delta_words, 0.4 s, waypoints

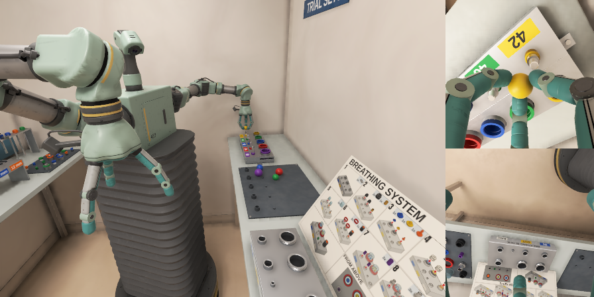R -198 242 365, 0 100 0, 31 1 95, 142, tips 0 -82 147, 71 41 147, -71 41 147. L 130 481 1490, 0 100 0, 14 0 99, 21, tips 0 19 146, 16 -9 146, -16 -9 146. Base. Camera 583, -2 39 92, 100 5 0

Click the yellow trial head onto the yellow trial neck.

R left 2 down 4 near 8 tipaway 0 L left 1 up 6 near 7 tipaway 0 close 15t500489495i486509493m512509493 B497525500
